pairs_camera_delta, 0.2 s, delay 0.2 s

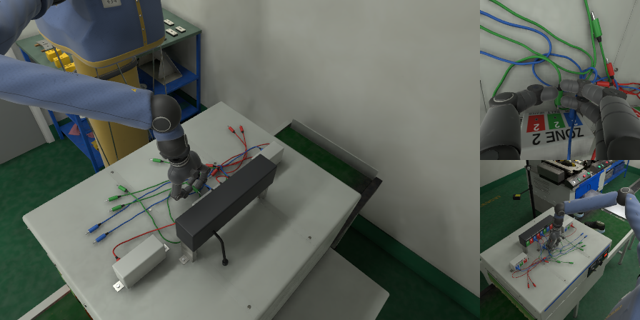R -155 89 1054, 7 51 86, 62 -70 36, 3, tips 0 -14 159, 15 9 160, -15 12 160. Base. Camera 887, 9 -66 -74

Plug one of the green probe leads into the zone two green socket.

position x=+11 y=+13 z=+0 rotation rx=-0.4 ry=+1.5 rz=+0.7 grip=-3 thumb thumb_x=+0 thumb_y=+18 thumb_z=-12 index index_x=+0 index_y=-14 index_z=-9 middle middle_x=+0 middle_y=-16 middle_z=-9 | base forward=+0 left=+0 turn_left=+0.0
